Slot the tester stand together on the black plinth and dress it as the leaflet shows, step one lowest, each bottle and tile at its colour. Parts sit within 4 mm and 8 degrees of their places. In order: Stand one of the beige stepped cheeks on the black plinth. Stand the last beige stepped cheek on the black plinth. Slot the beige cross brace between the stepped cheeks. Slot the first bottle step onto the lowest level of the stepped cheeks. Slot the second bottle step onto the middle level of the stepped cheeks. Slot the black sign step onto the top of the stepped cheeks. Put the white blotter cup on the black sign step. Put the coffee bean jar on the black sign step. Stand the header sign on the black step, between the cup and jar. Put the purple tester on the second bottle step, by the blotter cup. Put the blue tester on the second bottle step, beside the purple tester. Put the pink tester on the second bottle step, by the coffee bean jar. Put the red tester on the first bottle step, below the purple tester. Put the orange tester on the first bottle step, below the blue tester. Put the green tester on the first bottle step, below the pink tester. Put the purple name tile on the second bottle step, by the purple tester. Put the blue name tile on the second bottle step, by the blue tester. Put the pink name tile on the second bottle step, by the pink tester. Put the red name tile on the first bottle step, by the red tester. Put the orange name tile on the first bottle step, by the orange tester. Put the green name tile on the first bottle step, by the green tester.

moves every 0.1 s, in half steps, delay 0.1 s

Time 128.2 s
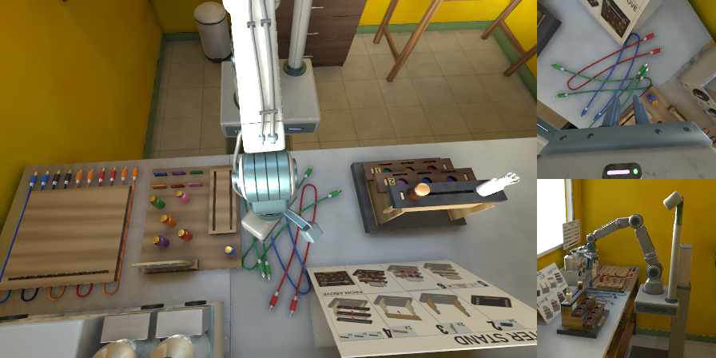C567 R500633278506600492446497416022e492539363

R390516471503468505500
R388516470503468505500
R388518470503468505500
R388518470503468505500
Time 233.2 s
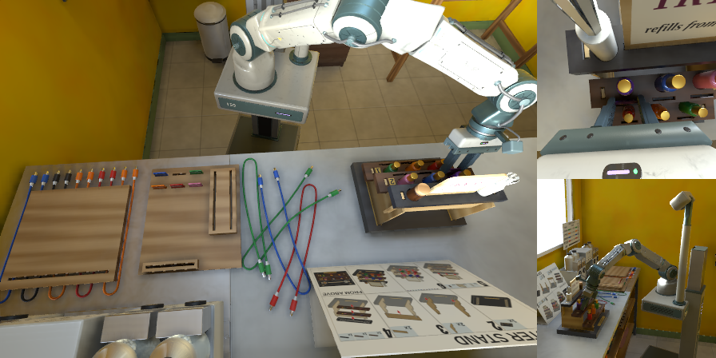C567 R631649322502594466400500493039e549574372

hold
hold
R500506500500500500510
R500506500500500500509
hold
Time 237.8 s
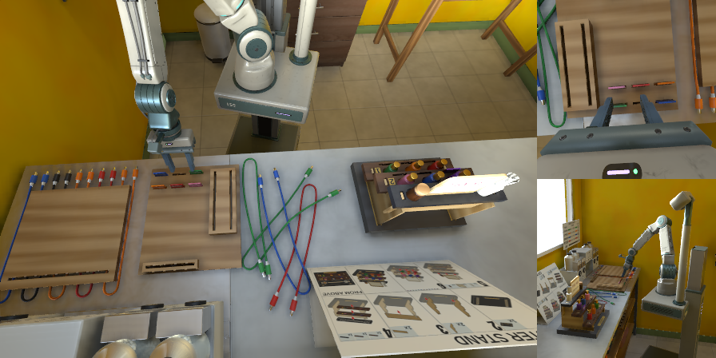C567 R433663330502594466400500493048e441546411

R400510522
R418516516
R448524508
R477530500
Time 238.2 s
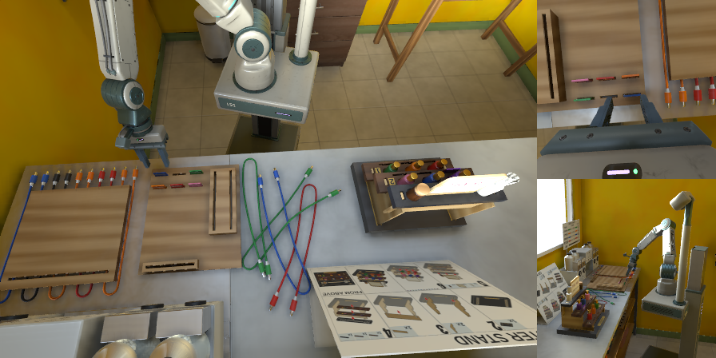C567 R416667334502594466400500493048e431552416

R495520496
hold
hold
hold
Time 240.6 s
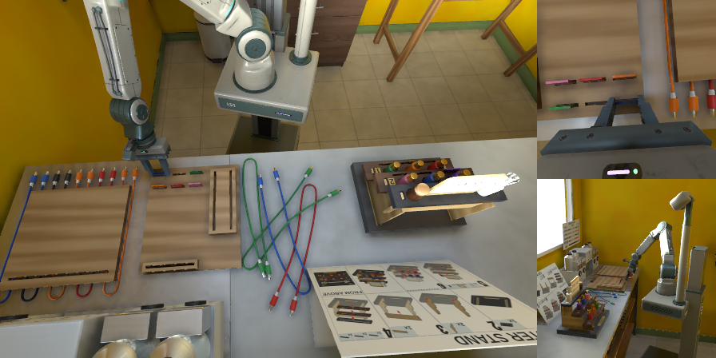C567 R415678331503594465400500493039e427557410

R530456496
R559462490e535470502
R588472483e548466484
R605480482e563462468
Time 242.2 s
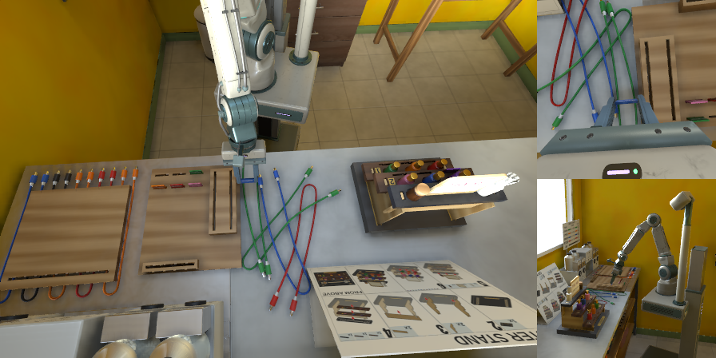C567 R494660319502594466400500493039e481537394

R614476507
R614476509
R614476509
R612476509
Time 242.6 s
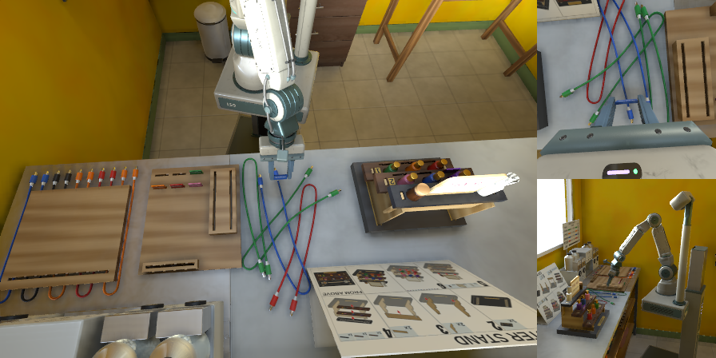C567 R518655321502594466400500493039e491536395

R612478509
R614478509
R614476509
R614476509
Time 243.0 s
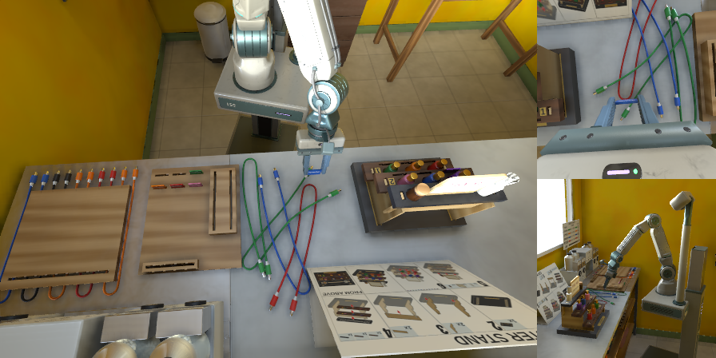C567 R542651323502594466400500493039e499537393

R612476509
R611478511e537518471
R614476509
R614476509
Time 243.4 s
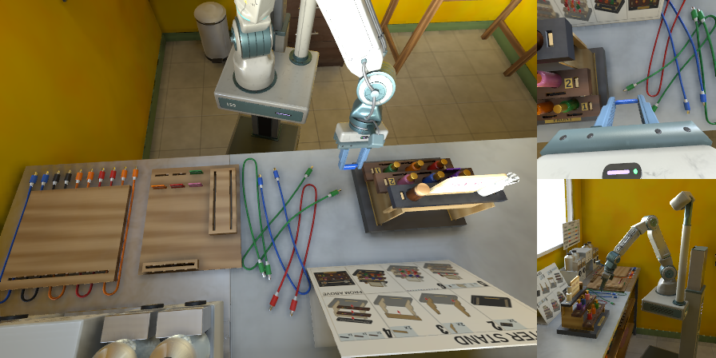C567 R565646325502594466400500493039e507541388

R614476509
R612478509
R613480503
R613486497
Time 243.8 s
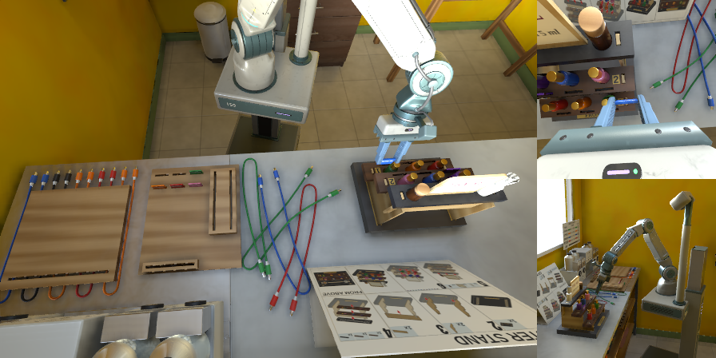C567 R589641326502594466400500493039e520547382

R602494485
R586504474
R563512476
R540520482
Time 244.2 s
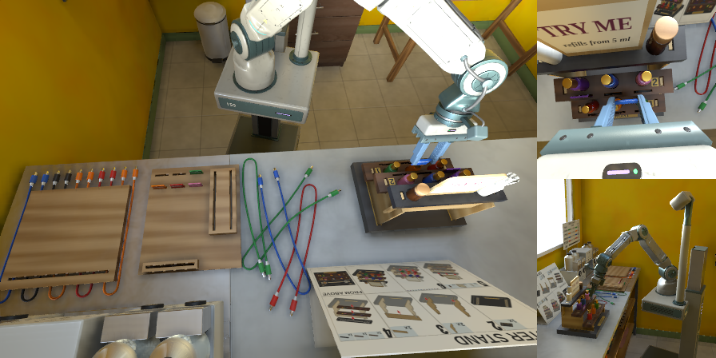C567 R609640323502594467400500493039e532557376

R521524491
R507524496
R502516499
R500506500
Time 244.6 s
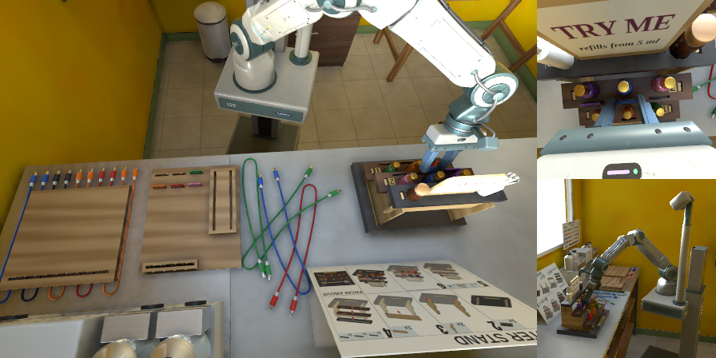C567 R613645321502594466400500493039e536561374

hold
hold
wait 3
R500504500502500501500
R499510502
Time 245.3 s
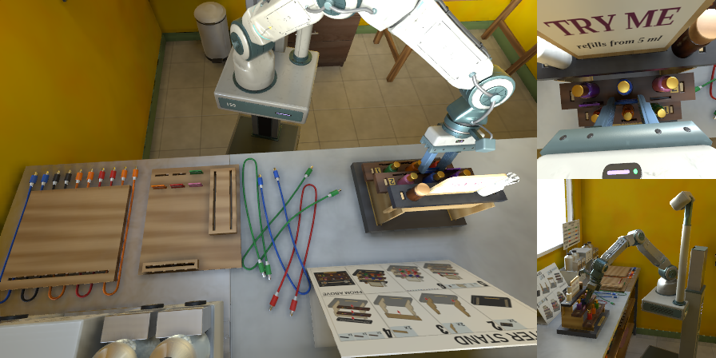C567 R613646321502594466400500493039e536561374

R500514500
R500514500
R500514500
R500518500
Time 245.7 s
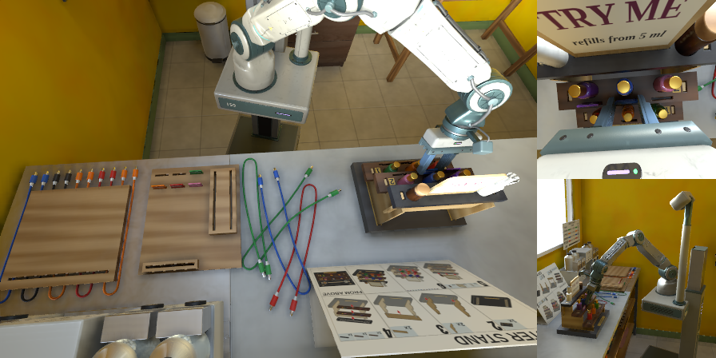C567 R613648321502594467400500493039e536562373

hold
R498504499
hold
hold
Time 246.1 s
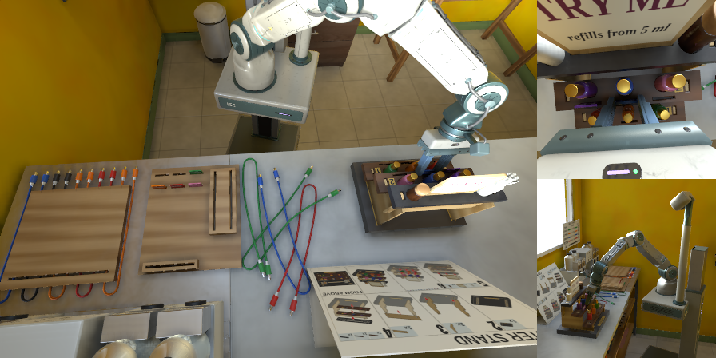C567 R613649321502594467400500493039e537562373

R500504500502502501510
R500504500502502501509
R500502500500500500500
hold
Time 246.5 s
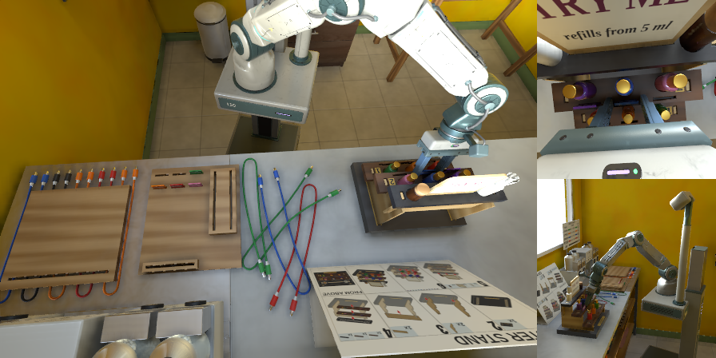C567 R613650321502595467400499494048e537562373

hold
hold
R500498500
Re496502493
hold
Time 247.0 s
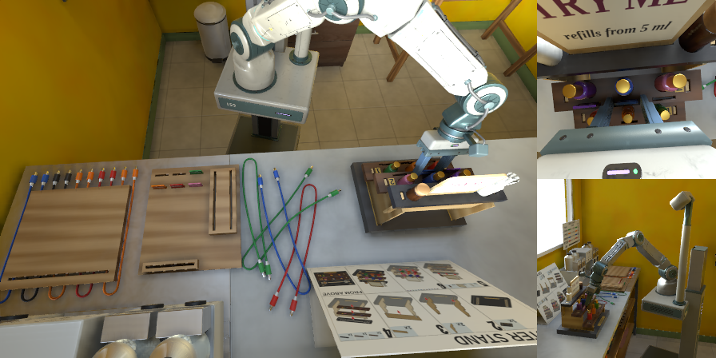C567 R613650321502594467400500494048e537562373

hold
hold
R501482504
R494464507
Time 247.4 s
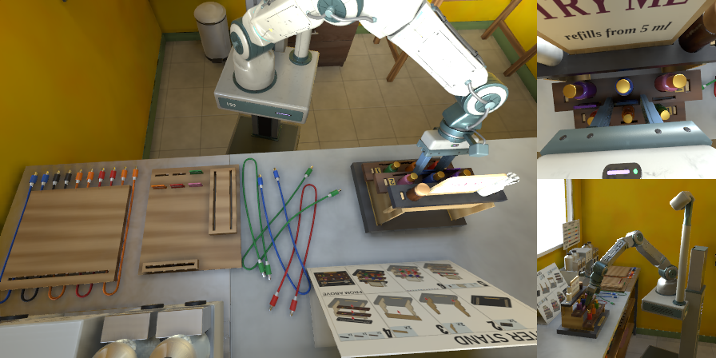C567 R613649321502594467400499494048e536562372

R471456515
R443462519
R414480517
R397500512
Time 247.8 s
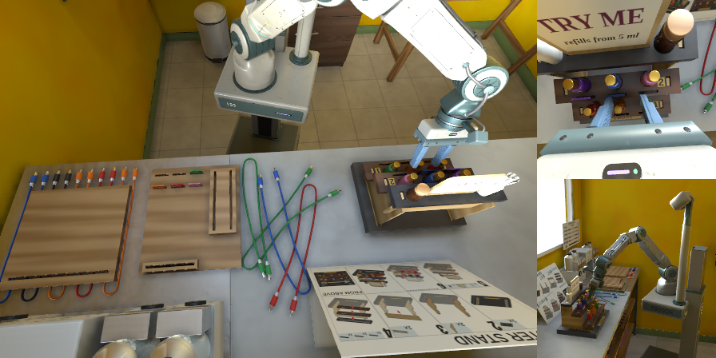C567 R603642325502594467400500493048e527553377

R387512501
R387514495
R386516491
R388516491
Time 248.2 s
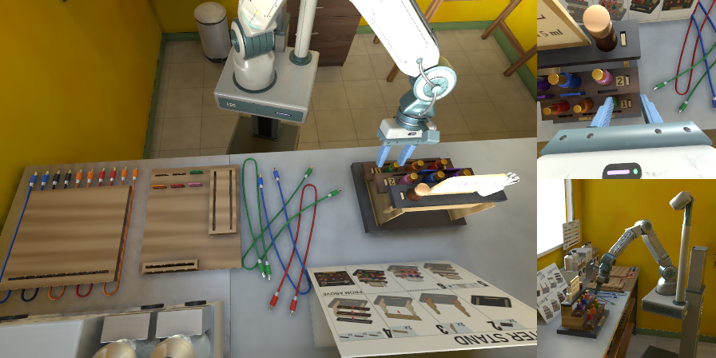C567 R579645324502594467400500493048e514544383

R388516491
R388516491500500500500e443478524
R386516491
R386516491
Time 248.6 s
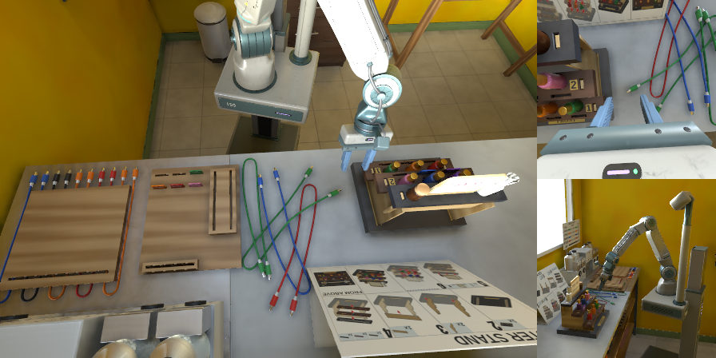C567 R556648322502594467400500493048e502539389

R388516491
R388518491
R388518491
R388516491
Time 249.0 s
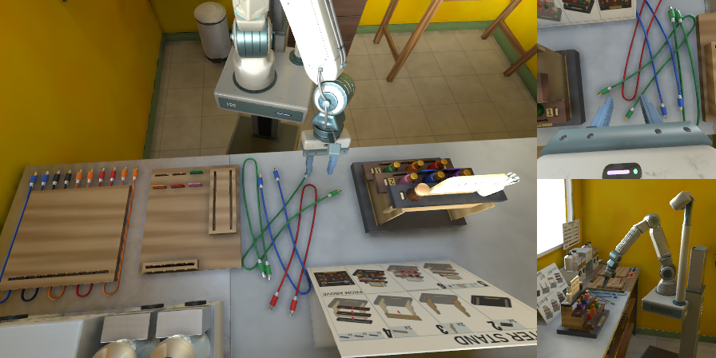C567 R533652321503594467400500493048e494537394

R388516491
R386516491
R386516493
R387516495
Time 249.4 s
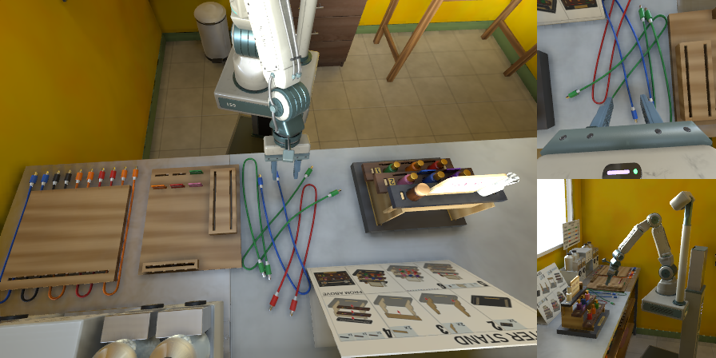C567 R509655319503594467400500493048e486536395

R388516500
R387516503
R387516510
R389516512e435508509
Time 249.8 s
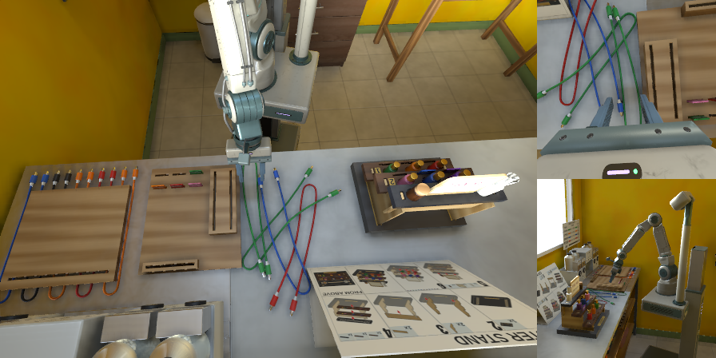C567 R486659319503594467400500493048e476537397

R389516512
R388516514
R388516514
R390518515
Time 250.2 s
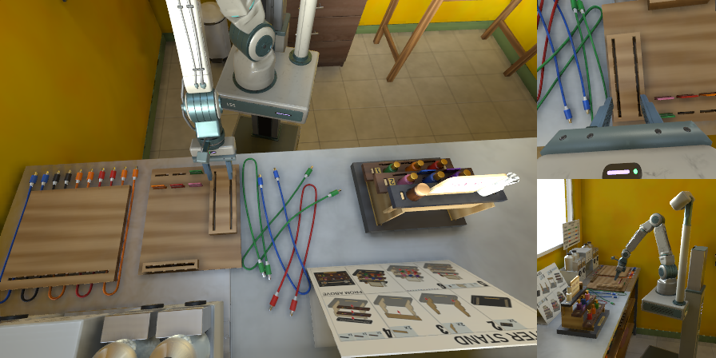C567 R463662322503594466400501493048e461540399

R401520514
R418524510
R449528502499500502500
R478530498
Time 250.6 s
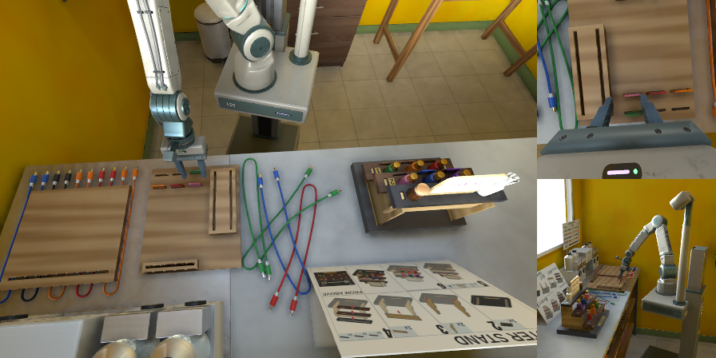C567 R446667324503594466400501493048e449544401

R495520496
hold
hold
hold
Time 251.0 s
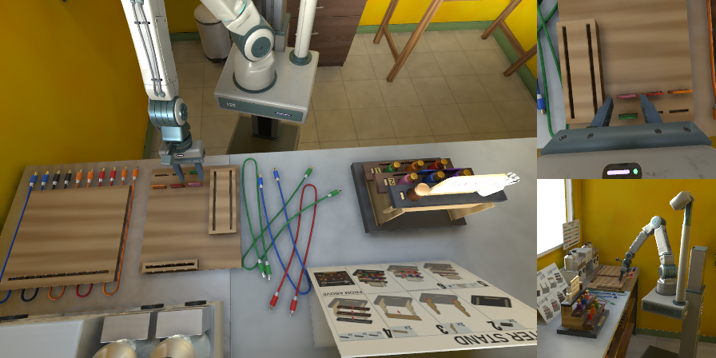C567 R445669324502594466400500493048e448545398

hold
R501510498498500499500
R501522496496500499500
R500532494
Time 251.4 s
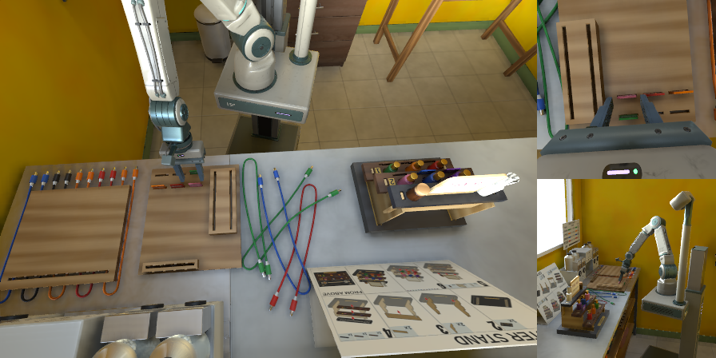C567 R445672324503594465400500493048e448546397

R500534494
R500530494
R501524496
R501512498
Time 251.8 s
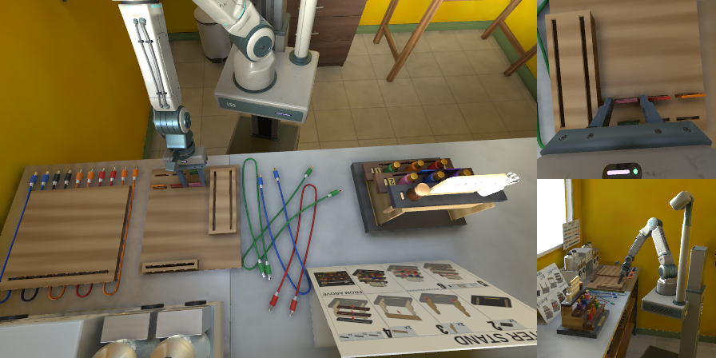C567 R445678322503593465400500493048e447549391

hold
hold
R500500500500500500460
R500500500501500498460
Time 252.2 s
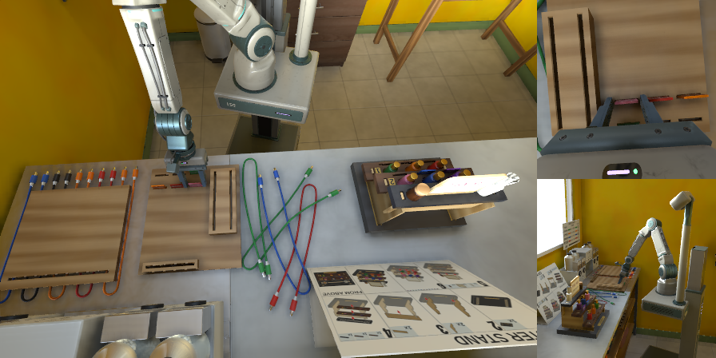C567 R445678322503593465400500493039e447549391

R500500500501500498461
hold
hold
hold
R500482500
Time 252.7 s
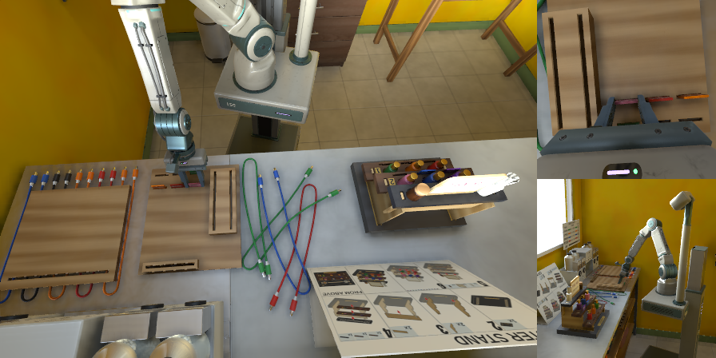C567 R445678322503594465400501493039e446550391

R503464497
R514448481
R531444465
R559448454
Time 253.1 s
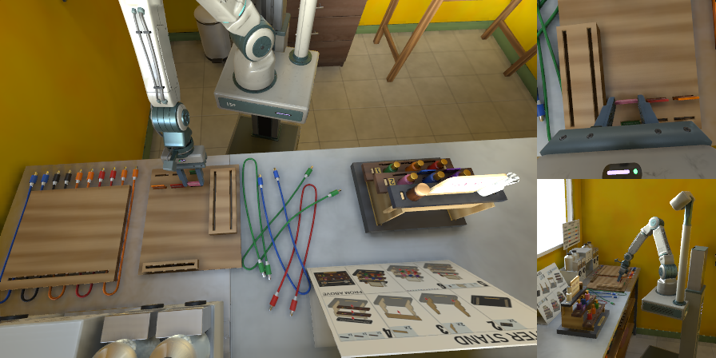C567 R448669319503594465400501493039e449546395

R581456454
R599466474
R607474495
R612476509e572476504
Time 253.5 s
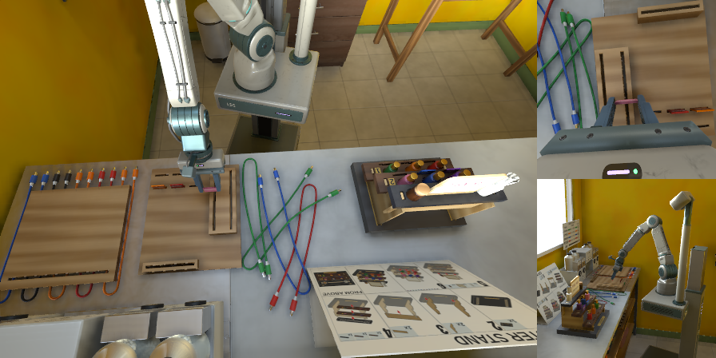C567 R467661313503594465400501493039e463541393

R612478509e569480507
R612478507e566484508
R612478507e562486507
R612478509e558488508
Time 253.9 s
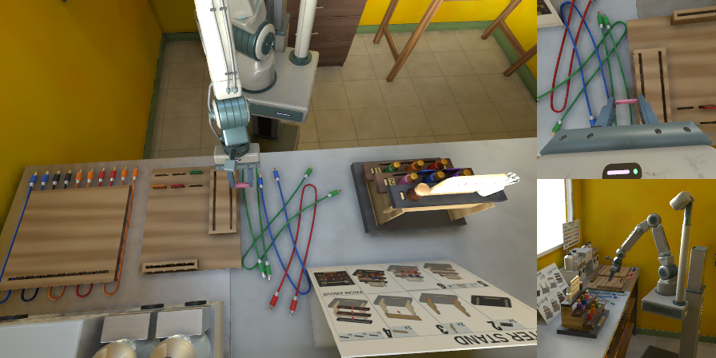C567 R491657315503594465400501493039e477537394

R612478509e552490506
R612478509e548494505
R612478509e543498502
R612478509
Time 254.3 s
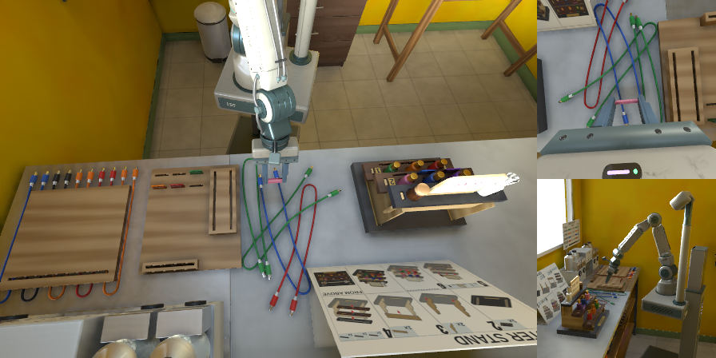C567 R514652316503594465400501493039e488536395

R612476509
R612478507
R612478509502500501500
R612478509
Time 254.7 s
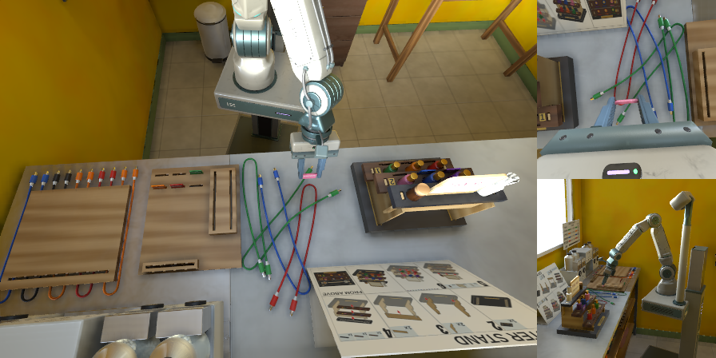C567 R537647318502594466400500493039e496537394

R612478509
R612478509
R612478509
R612478509
